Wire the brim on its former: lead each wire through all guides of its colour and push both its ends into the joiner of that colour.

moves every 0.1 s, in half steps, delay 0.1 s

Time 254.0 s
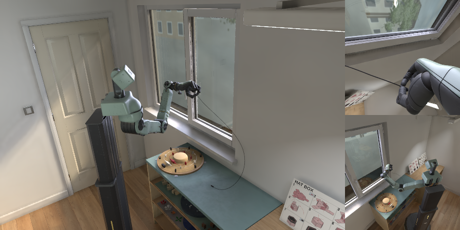C524 R533667718543546423576435503000t522544628i525565631m508554576r487552567e459717701

R475464500496502501500
R447430501492504502500
R432418498490506502500
R431420494490506502500
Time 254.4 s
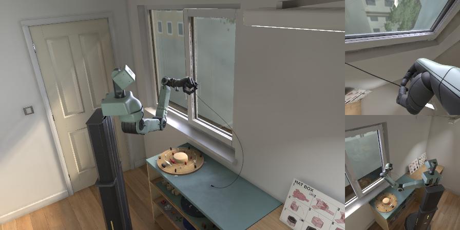C524 R525657718541544420577436504000t523544628i525565631m508554576r487552567e457713705

R432422492492506502500
R435426487493508504500
R434428483493508506500
R430430482493508506500
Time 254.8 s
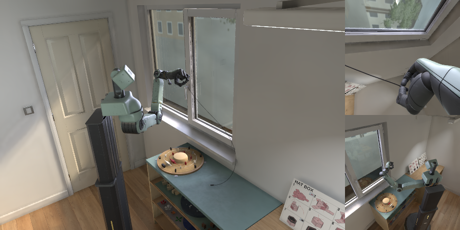C524 R512642717537540416578438504000t523544628i525565631m508554576r487552567e450703711

R427432479495508505500
R428434475496508507500i504483488
R429436470494508510500
R430438468494508510500
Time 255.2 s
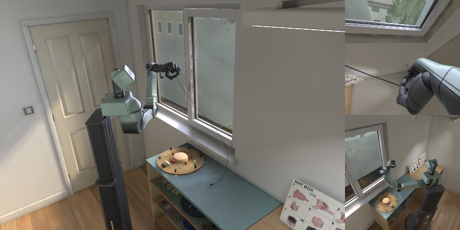C524 R494625711530539413582443502000t523544628i525565631m508554576r487552567e443692716

R435440471496508509500
R442440473498508509500
R455442478498506507500
R471442484497504505500
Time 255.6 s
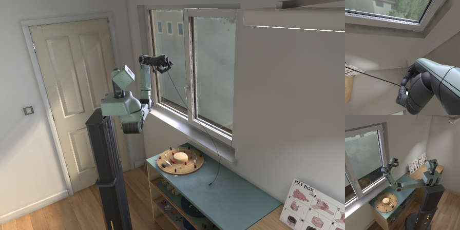C524 R479611705522539411586449499000t523544628i525565631m508554576r487552567e435680719

R485444491
R495444495
R500444498500502500500
R500444500
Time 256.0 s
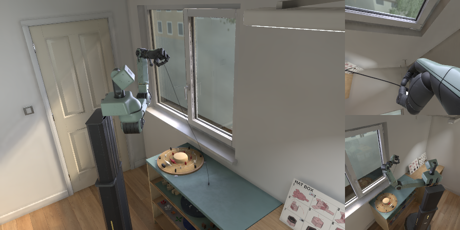C524 R476599704520538410587450499000t523544628i525565631m508554576r487552567e433668720

R500444498
R500444498
R500444498
R501444498
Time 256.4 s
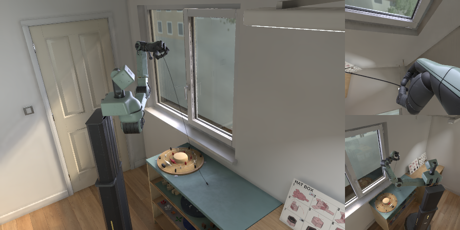C524 R476586704520538410587450498000t523544628i525565631m508554576r487552567e433655719

R502444500
R500444500
R500444498
R500446498
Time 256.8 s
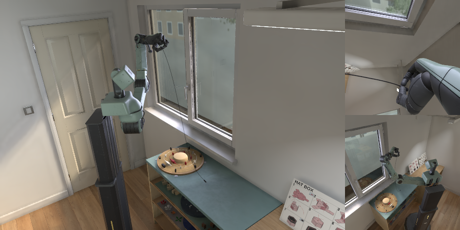C524 R476574704520538410587450498000t523544628i525565631m508554576r487552567e433641716

R500454498t502514494
R500464498
R501476498
R502484500
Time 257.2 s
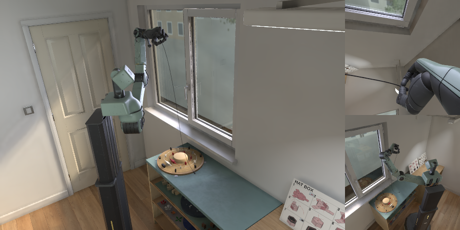C524 R476565704520538410587450498000t522544629i525565631m508554576r487552567e432629712

hold
hold
hold
hold
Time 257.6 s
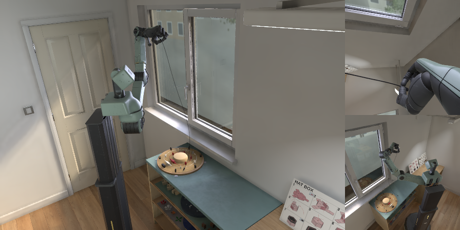C524 R476563704520538410587450498000t522544629i525565631m508554576r487552567e432626710

hold
hold
hold
hold
